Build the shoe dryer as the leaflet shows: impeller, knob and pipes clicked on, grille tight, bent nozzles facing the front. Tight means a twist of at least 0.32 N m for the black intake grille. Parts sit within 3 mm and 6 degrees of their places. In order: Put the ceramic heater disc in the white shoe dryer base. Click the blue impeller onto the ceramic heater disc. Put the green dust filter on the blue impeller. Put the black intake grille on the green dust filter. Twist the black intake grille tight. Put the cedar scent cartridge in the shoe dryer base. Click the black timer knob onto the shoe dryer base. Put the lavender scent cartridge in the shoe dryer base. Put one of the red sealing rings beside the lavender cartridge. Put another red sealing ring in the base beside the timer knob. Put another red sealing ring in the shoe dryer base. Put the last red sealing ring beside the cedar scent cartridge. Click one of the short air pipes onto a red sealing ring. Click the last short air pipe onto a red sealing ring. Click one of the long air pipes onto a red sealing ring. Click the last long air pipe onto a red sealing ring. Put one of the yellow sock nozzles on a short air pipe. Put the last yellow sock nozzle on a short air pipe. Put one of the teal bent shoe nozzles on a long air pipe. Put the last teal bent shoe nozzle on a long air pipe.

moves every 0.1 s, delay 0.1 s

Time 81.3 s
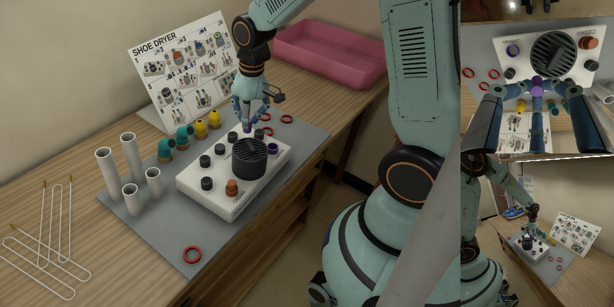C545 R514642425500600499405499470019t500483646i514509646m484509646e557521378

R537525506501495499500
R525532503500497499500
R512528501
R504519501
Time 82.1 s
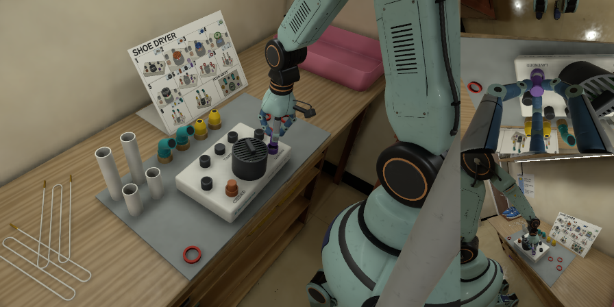C545 R532658428501600500407501462019t500483646i514508646m484509646e557524386

Rm507496497
hold
hold
R499502501500500501500
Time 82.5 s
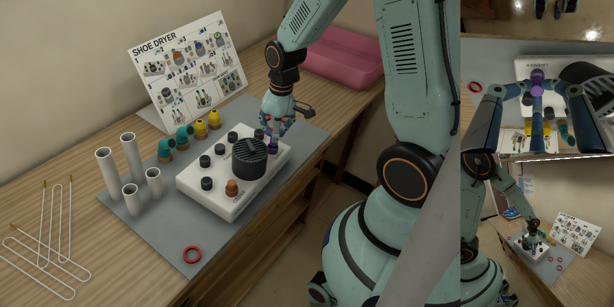C545 R531658428501600500407501462019t500482646i514508646m484509646e557524386

R499504501499500501500
R499507500
R500510500
R500512500
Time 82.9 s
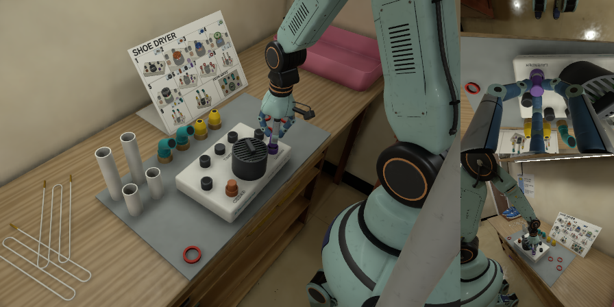C545 R531660429500600499407500462019t500482646i514508646m484509646e556525387

R500513500
R500510500
R500505500
R500502500
